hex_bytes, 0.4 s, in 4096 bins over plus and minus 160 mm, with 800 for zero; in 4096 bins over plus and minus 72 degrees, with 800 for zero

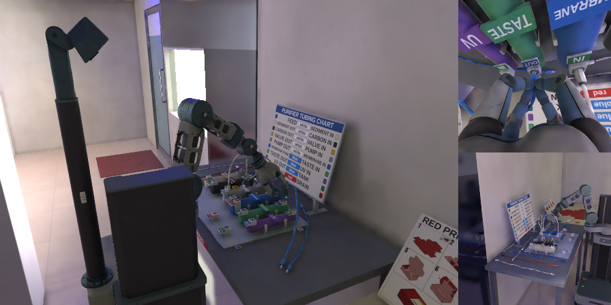R 217 616 1300, 60 80 5, 51 -43 75, 8, tips 0 -14 156, 14 0 157, 0 13 159, -13 0 159. Base. Camera 728, -1 32 95, 100 2 0

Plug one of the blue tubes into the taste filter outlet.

8247DF7DD7FD7FB7EDFFF800800800800800800800800800800800800800800800
